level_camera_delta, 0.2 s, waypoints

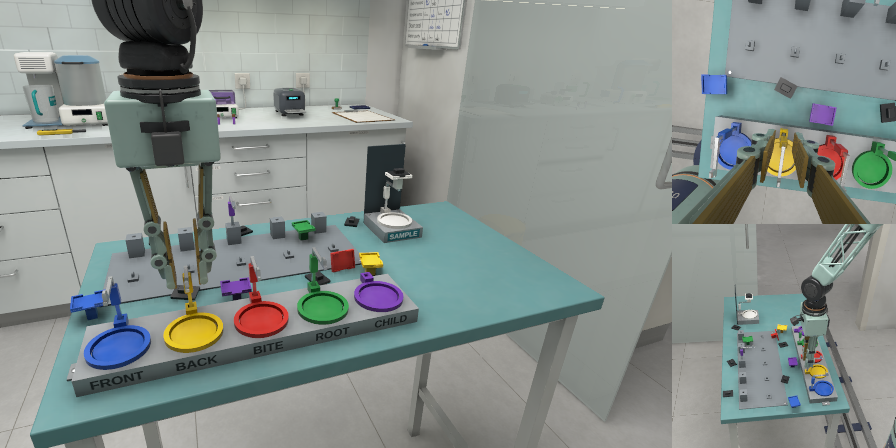R -209 308 526, -1 100 1, 94 0 34, 30. Base. Camera 411, 1 41 91, 100 -2 0

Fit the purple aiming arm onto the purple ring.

R500464506500501500500 B500500500
